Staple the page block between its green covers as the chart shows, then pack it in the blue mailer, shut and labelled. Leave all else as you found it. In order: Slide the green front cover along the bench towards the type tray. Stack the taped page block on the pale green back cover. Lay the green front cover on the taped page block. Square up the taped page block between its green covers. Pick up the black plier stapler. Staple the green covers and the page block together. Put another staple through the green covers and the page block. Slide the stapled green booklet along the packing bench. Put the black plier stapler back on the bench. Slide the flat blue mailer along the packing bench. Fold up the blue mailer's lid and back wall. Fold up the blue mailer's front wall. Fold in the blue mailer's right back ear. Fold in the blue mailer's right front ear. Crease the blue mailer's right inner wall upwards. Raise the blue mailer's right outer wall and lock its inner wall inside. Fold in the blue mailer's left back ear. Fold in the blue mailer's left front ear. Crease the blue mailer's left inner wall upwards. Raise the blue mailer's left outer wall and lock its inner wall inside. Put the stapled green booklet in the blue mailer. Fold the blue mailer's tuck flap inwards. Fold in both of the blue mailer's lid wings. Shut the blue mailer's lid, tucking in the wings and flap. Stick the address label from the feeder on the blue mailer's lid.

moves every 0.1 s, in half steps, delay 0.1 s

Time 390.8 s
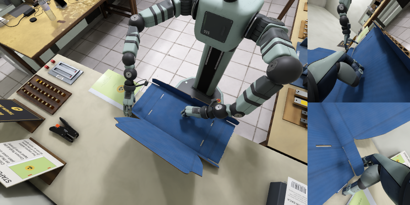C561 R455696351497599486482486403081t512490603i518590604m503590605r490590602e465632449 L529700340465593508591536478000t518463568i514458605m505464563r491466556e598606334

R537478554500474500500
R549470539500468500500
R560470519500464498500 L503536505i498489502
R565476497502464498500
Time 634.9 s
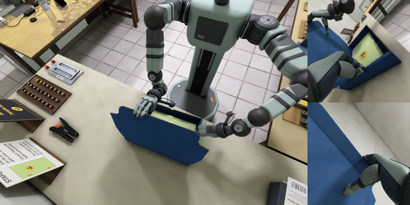C561 R480635306461517409493401485081t513489603i518597601m503589606r490591602e492594393 L540687308478598501597522486000t511462603i518461605m504462604r490461602e631625333

Rm500498500
hold
Rm500502500
Rr501492501
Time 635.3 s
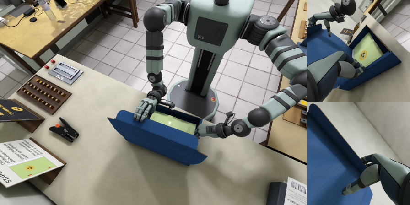C561 R480638305462519410493402483081t513489603i518585605m503587606r489581605e492595393 L540687308478598502597522486000t511462603i518461605m504462604r490461602e631625333

Rm500503500 L497526504
Rr501497500
Ri499492501m500501499r500499500
Rr500498500
Rr500499500
Rr500501499
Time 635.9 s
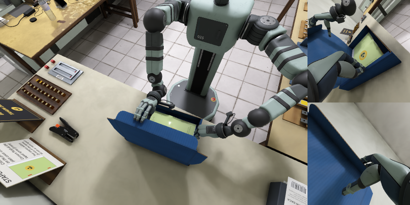C561 R480638305462519410492402482081t513489603i517583605m503590605r489582604e492595393 L540687308478598502597522486000t511462603i518461605m504462604r490461602e631625333

Rr501503499
Rr501504499
Rr500505499
Rr499505499
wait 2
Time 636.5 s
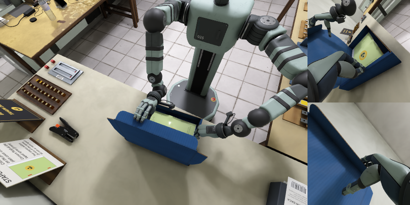C561 R480639305462520410492402482081t513489603i517583605m503590605r489589603e492595393 L540687308478598502597522486000t511462603i518461605m504462604r490461602e631625333

hold
hold
hold
Ri500491502
hold
hold
hold
Ri500490502
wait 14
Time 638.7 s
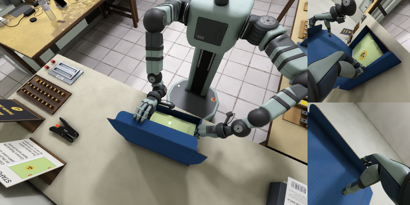C561 R480639305462520410492402482081t513489603i518584605m503590605r489590602e492595393 L540687308478598502597522486000t511462603i518461605m504462604r490461602e631625333

hold
L497524504
hold
hold
Ri499490502
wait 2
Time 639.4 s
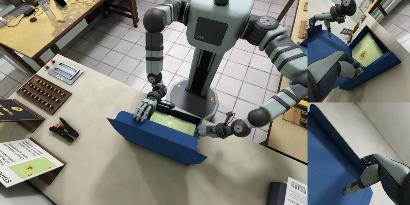C561 R480639305462520410492402482081t513489603i518584605m503590605r489590602e492595393 L540687308478598502597522486000t511462603i518461605m504462604r490461602e631625333

Ri500491502
hold
hold
hold
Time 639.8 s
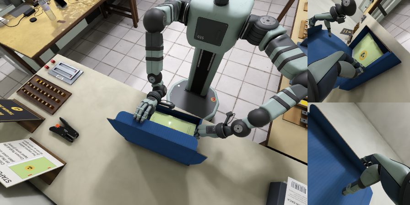C561 R480639305462520410492402482081t513489603i518584606m503590605r489590602e492595393 L540687308478598502597522486000t511462603i518461605m504462604r490461602e631625333

hold
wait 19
Ri499491501
hold
hold
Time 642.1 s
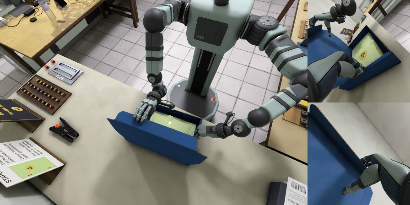C561 R480639305462520410492402482081t513489603i517583606m503590605r489590602e492595393 L540687308478598502597522486000t511462603i518461605m504462604r490461602e631625333

hold
R498514502502500498500i500492502
R499518504504500499500
R499520506
R499520506504500499500
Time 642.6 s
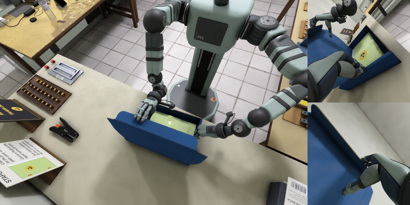C561 R480640305462521410492402481081t513489603i517586605m503590605r489590602e492595393 L540687308478598502597522486000t511462603i518461605m504462604r490461602e631625333

R499522504507500497500
R499522504
hold
hold
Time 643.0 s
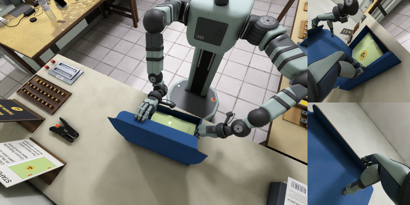C561 R480642307462522410491403480081t513489603i517588604m503590605r489590602e492596393 L540687308478598502597522486000t511462603i518461605m504462604r490461602e631625333

R496514499
hold
Ri500486503m500499501
Rm500498501
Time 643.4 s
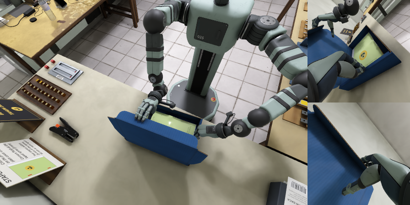C561 R480642307462522410491402480081t513489603i518589604m503591605r489590602e492596393 L540687308478598502597522486000t511462603i518460605m504462604r490461602e631625333

hold
hold
hold
hold
Rm500497500
hold
hold
hold
hold
hold
hold
hold
Rm500497501
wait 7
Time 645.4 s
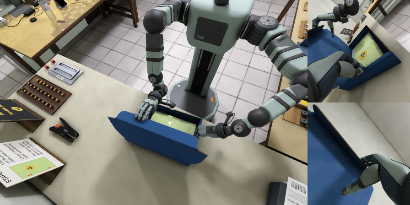C561 R480642307462522410491402480081t513489603i518588604m503590605r489590602e492596393 L540687308478598502597522486000t511462603i518460605m504462604r490461602e631625333

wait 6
Rm500496500
hold
R496514497
R497518495
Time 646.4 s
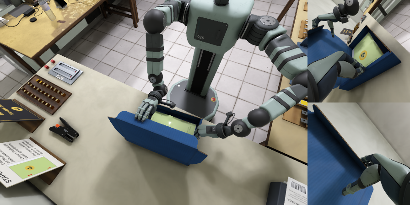C561 R480642307462522410491402480081t513489603i518588604m503590605r489590602e492596392 L540687308478598502597522486000t511462603i518460605m504462604r490461602e631625333

R495524493
R495528493
R495530493
R495530493i500486503m500496501
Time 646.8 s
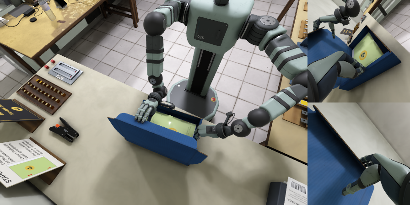C561 R480644306462522410491402480081t513489603i518589604m503591605r489590602e492598392 L540687308478598502597522486000t511462603i518460605m504462604r490461602e631625333

R495528493
hold
Rm500495501
hold
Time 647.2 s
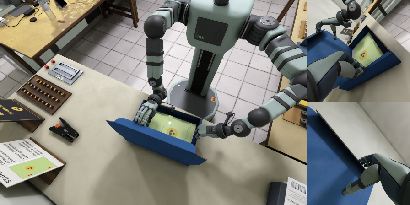C561 R480647305462522410491402480081t513489603i518587605m503589605r489590602e492600391 L540687308478598502597522486000t511462603i518460605m504462604r490461602e631625333

R498510500
Rm500497501
hold
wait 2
Rm500498500
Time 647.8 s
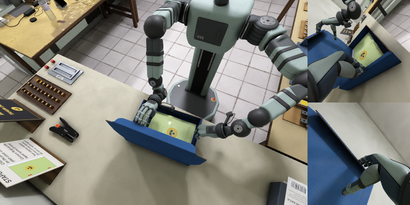C561 R480647305462522410491403480081t513489603i518586605m503589606r489590602e492600391 L540687308478598502597522486000t511462603i518460605m504462604r490461602e631625333

hold
hold
Rm500499500
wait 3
Rm500499500
Ri499489502
Ri499495501
Ri500509499m500501500
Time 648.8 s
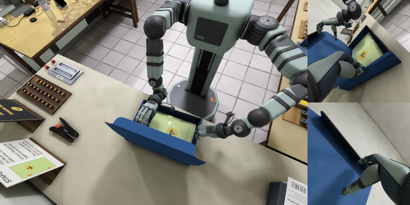C561 R480648305462523410491403479081t513489603i517577607m503588605r489590602e492601391 L540687308478598502597522486000t511462603i518460605m504462604r490461602e631625333

Ri501512498
Ri501509498
Ri500504499
Ri500502499
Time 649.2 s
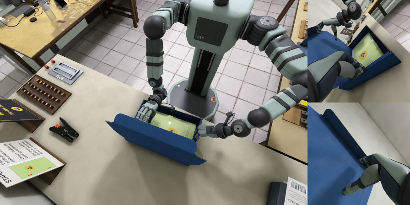C561 R480648305462524410491403478081t513489603i518587605m503589605r489590602e492600391 L540687308478598502597522486000t511462603i518460605m504462604r490461602e631625333

R499502510 L497514504
R504504531 L497492504
R507504549 L497468506
R511502562 L497444506
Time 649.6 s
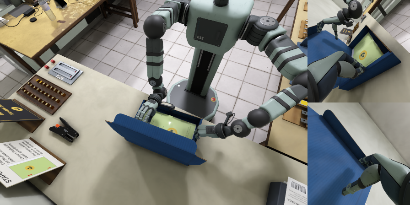C561 R480649307462524411490403478081t513489603i518586605m503589605r489590602e493599391 L540687308480598503597520486000t511461603i518461605m504462604r490461602e631624333

R508500560499500494500t499507501i500499500m500498500r500497500 L503442505501496504500t503492497i499503498m500500499r499497500
R494498544495500481500t499511501i500496500m500494500r500494500 L506460499509484511500t502506501i501491502m499487502r499487502
R480500527492498469500t500509501i500493500m500491500r500491500 L507478491516476516500t502524502i501475502m499471503r498473502
R475500521493498463500t500506500i500494499m500489500r500490500 L506486487520474519500t501530502i501472501m500469501r499471500
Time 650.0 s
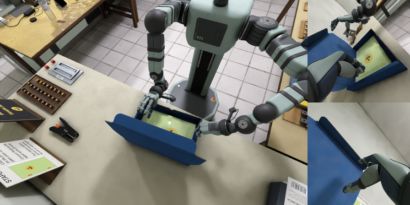C561 R481649318464525410484403479076t513495604i517582606m503587605r489587602e494594392 L540677308476597504597525492000t512462603i518457606m503458605r489457603e635621334

R473500520493498463500t500505500m500495500r500496500 L506486489519474521500t500528500i499479499r501481499
R474498525493498465500i500501499m500495500r500496500 L507484493517474521500t500517499i499486498m501489498
R476498527493498465500i500499500m500497500r500496500 L509484493517472521500m500496499r501493499
R476496525493500463500t500505500m500498500 L509484491518472519500e526526514
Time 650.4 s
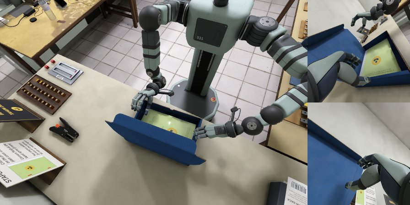C561 R476649322473529408459410484062t513503604i517576606m503578605r489579602e488592396 L541674306460591512591538515052t513493605i518430606m503427606r489430603e642625337

R475498523493500463500t500501500i500501500r500500499 L507486491518474519500
R473500522493498465500i500499500m500499500r500499500 L505486491517474521500
R475500523493498465500 L505484491517474521500
R477498523493498465500t500499500r500499500 L507484493518474519500
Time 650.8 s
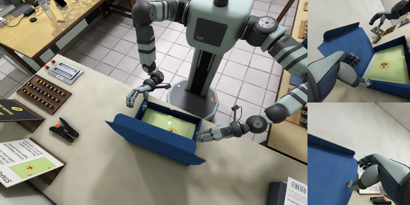C561 R471649327482531407436424487058t513505604i517576606m503575605r489576602e481590401 L542670303445582514580547538058t513496604i518425605m503426606r489425603e648630341

R476498525493498465500 L507486495518474519500
R474498525493498463500 L507486493517472521500
R475500523493500463500 L505486493517474521500
R475500523493500465500 L505486493517474521500
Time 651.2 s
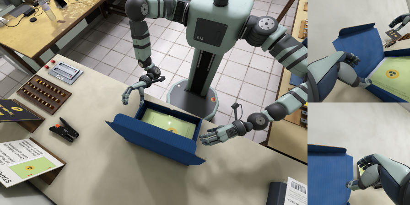C561 R466649331492530405418444489058t513504604i517575606m503575605r489575602e474589408 L543667301431571512562550560058t513496604i518425605m503426606r489425602e653632344

R474502525493498463500 L505486493518474519500
R476500525493498463500 L507484493518474519500
R476500525493498465500 L507484493517472521500
R477500523493498465500 L505486493517472521500
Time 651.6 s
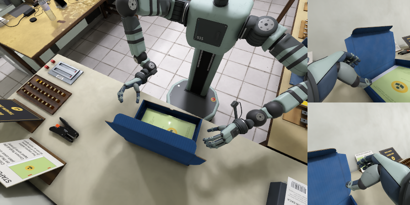C561 R460648336501525403405471491058t513504604i517575606m503575605r489575602e460593423 L544663298418558505539548579058t513496604i518425605m503426606r489425602e656634346

R479500523493498465500 L505486495517474521500
R477500523493498465500 L505484495518474519500
R481500520494498469500 L505484495518474519500
R490500513 L505484495517474521500
